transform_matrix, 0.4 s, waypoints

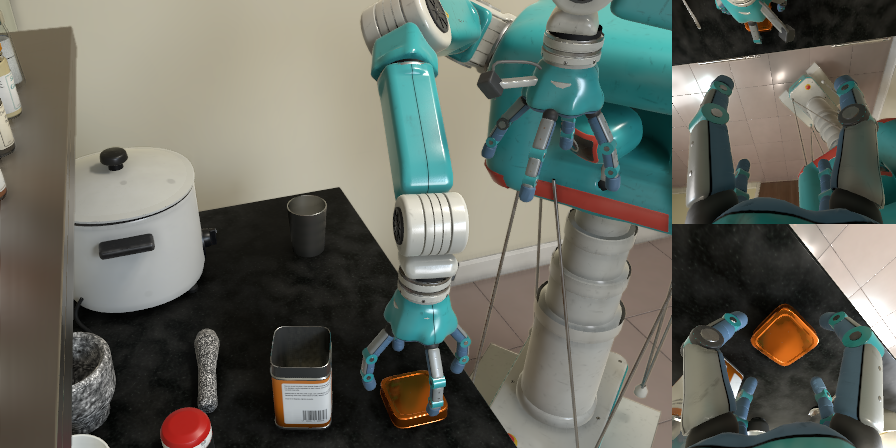R 585 -95 51, 7 2 -100, 66 75 6, 101, tips 0 -58 123, 56 0 123, 0 57 123, -57 0 123. L 419 -23 290, 0 0 -100, 0 -100 0, 126, tips 0 73 123, 73 0 123, 0 -73 123, -73 0 123. Camera 1103 131 644, -70 -46 -55, -55 84 -1
right matrix: -0.749 0.659 0.071 0.585 0.661 0.750 0.019 -0.095 -0.041 0.061 -0.997 0.051; gripper: 0.101; thumb: 0.000 -0.058 0.123; index: 0.056 0.000 0.123; middle: 0.000 0.057 0.123; ring: -0.057 0.000 0.123
left matrix: 1.000 0.002 -0.002 0.419 0.002 -1.000 0.000 -0.023 -0.002 0.000 -1.000 0.290; gripper: 0.126; thumb: 0.000 0.073 0.123; index: 0.073 0.000 0.123; middle: 0.000 -0.073 0.123; ring: -0.073 0.000 0.123

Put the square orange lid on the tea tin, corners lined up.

right matrix: -0.748 0.660 0.071 0.586 0.662 0.749 0.020 -0.095 -0.041 0.062 -0.997 0.018; gripper: 0.091; thumb: 0.000 -0.053 0.123; index: 0.047 0.000 0.123; middle: 0.000 0.050 0.123; ring: -0.050 0.000 0.123
left matrix: 1.000 0.002 -0.001 0.419 0.002 -1.000 0.000 -0.023 -0.001 0.000 -1.000 0.290
